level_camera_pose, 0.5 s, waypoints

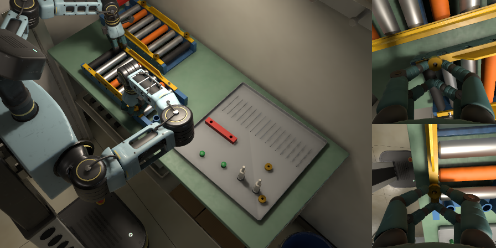R -184 1186 799, -1 100 0, 74 0 68, 18, tips 18 -16 129, 19 18 130, -19 6 126, -19 -4 126. L -288 1187 1132, 0 100 0, 49 -1 -87, 19, tips 20 20 130, 19 -15 130, -19 -5 125, -19 4 125. Base. Camera 1264, 0 85 53, 100 0 0
R454797450499600500574500568018t500500500i500500500m500500500r500500500 L428797533500600500549499413019t500500500i500500500m500500500r500500500 B500500500

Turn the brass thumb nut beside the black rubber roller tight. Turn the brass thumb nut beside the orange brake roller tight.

R453796448500600500593500537004t500525488i500460474m500476484r500524483 L427796535500600500516500401000t498461476i501549454m500534468r500466468
